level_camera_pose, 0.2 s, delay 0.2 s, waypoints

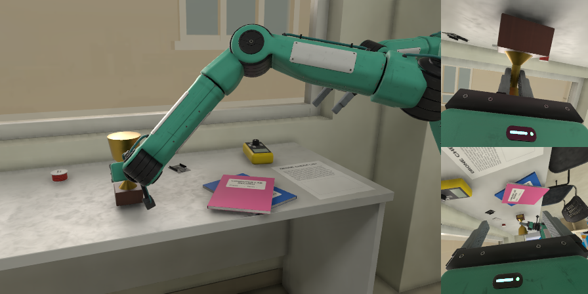R 327 194 1100, -66 74 -16, 24 0 -97, 110. L -265 359 954, -42 38 82, -89 0 -45, 15. Camera 1198, 0 29 96, 100 0 0
R582548525434574484524500403110 L434590489458538582411500455015

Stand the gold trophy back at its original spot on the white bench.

R582548525435574484524500403110 L434590489459538583410499456000
